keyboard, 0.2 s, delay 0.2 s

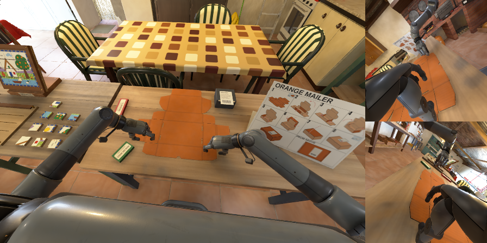R 157 652 278, -17 98 4, -96 -18 23, 34, tips 17 12 112, 27 81 113, 6 44 75, -13 40 66. L -186 596 322, 18 98 1, -98 18 -4, 35, tips 17 -11 112, 27 -81 113, 6 -44 75, -13 -40 66. Base. Head 6 54. Camera 668, 0 81 58, 100 0 0

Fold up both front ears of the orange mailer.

R> x1 L> f15
